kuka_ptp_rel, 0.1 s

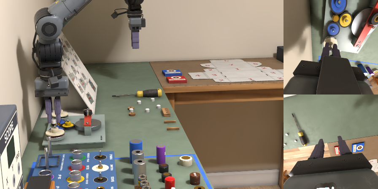R joints 38 57 -106 123 -43 -53 -44, 143 -229 182, 0 0 -100, 1 -100 0, 46. L joints 36 42 -66 45 -51 -14 -10, 434 459 85, 0 0 -100, -100 0 0, 14. Torso joints 717. Base. Camera 267 1793 526, -7 -96 -27, -100 8 -2

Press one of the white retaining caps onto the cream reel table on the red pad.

L: GRIP(0.0)
